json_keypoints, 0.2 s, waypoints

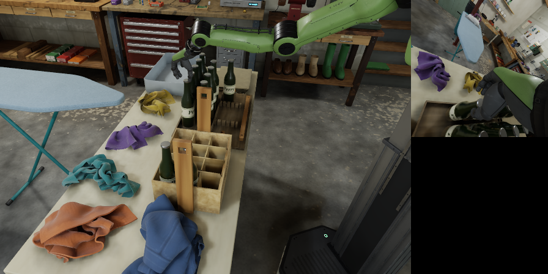R 575 -584 269, -13 -8 -99, 57 -82 -1, 42, tips 15 18 124, 23 75 126, 6 75 126, -10 40 66. Base. Camera 815 434 773, -25 -75 -61, -95 31 1
{"arm": {"points": [589.8, -574.6, 387.8, 557.1, -558.2, 269.4, 592.1, -609.0, 268.8], "thumb": [14.5, 18.5, 124.4], "index": [23.3, 75.3, 126.0], "middle": [6.1, 74.9, 125.6], "ring": [-9.9, 40.5, 65.6]}, "base": [0.0, 0.0, 0.000]}

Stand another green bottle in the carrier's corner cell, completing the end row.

{"arm": {"points": [572.7, -601.0, 379.9, 542.3, -583.0, 261.1, 573.2, -636.4, 261.1], "thumb": [14.7, 17.9, 124.4], "index": [23.2, 75.4, 125.9], "middle": [6.0, 75.0, 125.5], "ring": [-9.9, 40.5, 65.0]}}
